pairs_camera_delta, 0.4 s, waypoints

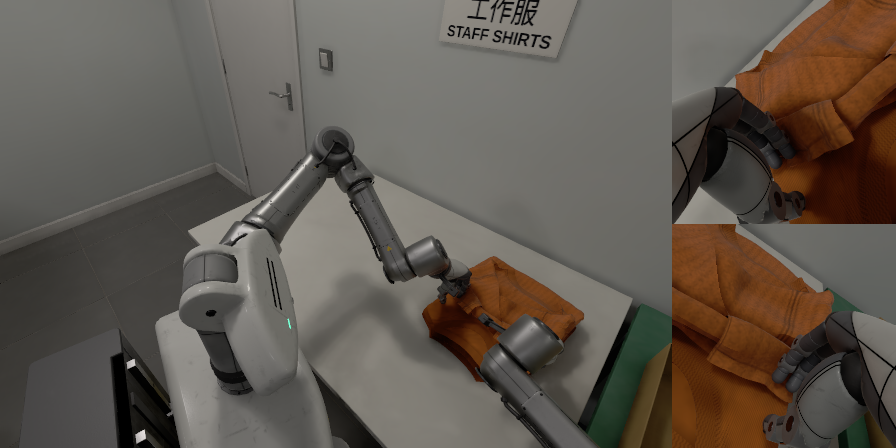R 433 313 753, 5 76 64, 85 -37 38, 32, tips 15 27 134, 25 75 135, 6 75 135, -11 76 131. L 317 199 903, 4 77 64, -85 36 -38, 33, tips 15 -26 134, 24 -76 136, 6 -75 135, -11 -76 132. Base. Camera 792, -2 -78 -63

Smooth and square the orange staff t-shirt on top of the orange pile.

R: position x=+2 y=+3 z=+4 rotation rx=-2.1 ry=-1.8 rz=+2.4 grip=+1 thumb thumb_x=+0 thumb_y=+0 thumb_z=+0 index index_x=+0 index_y=+0 index_z=+0 middle middle_x=+0 middle_y=+0 middle_z=+0 ring ring_x=+0 ring_y=+0 ring_z=+0 | L: position x=+5 y=+4 z=+3 rotation rx=-1.7 ry=-1.7 rz=+2.3 grip=+1 thumb thumb_x=+0 thumb_y=+0 thumb_z=+0 index index_x=+1 index_y=+0 index_z=+0 middle middle_x=+0 middle_y=+0 middle_z=+0 | base forward=+0 left=+0 turn_left=+0.0
